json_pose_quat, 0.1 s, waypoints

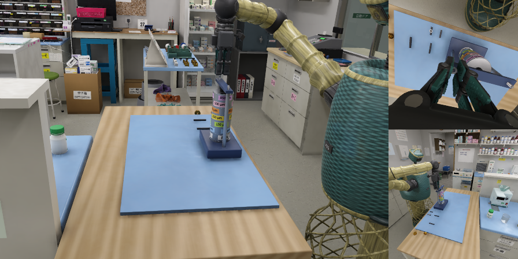R 555 -251 308, 0 0 -100, -11 99 0, 11. Base. Camera 707 1054 581, -4 -93 -37, -100 3 4
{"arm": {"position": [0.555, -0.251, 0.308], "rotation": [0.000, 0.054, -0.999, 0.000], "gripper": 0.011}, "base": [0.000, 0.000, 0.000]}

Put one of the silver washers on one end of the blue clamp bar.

{"arm": {"position": [0.562, -0.250, 0.299], "rotation": [-0.003, 0.053, -0.999, 0.000], "gripper": 0.008}}
